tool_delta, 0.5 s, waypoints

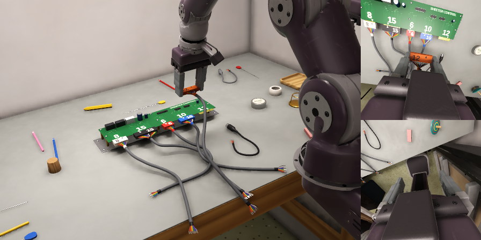R 403 313 850, 0 100 0, 95 0 32, 94. L -5 424 959, -11 98 18, 86 1 50, 55. Base. Camera 585, -3 48 88, 100 7 0

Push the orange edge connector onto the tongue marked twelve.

R500501500500500500500 L494588570499500501490 B500500500
